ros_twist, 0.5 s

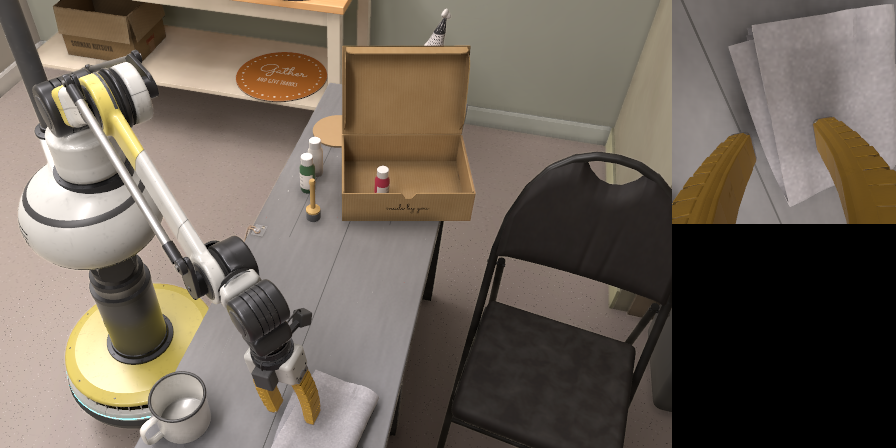R 176 -763 38, 10 -14 -98, 60 -78 17, 53. Camera -33 -1304 1054, 34 63 -70, 88 -48 0

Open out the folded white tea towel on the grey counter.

twist: {linear: {x: 0.003, y: 0.015, z: -0.027}, angular: {x: 0.00, y: 0.00, z: 0.00}}
gripper: {position: 0.053}
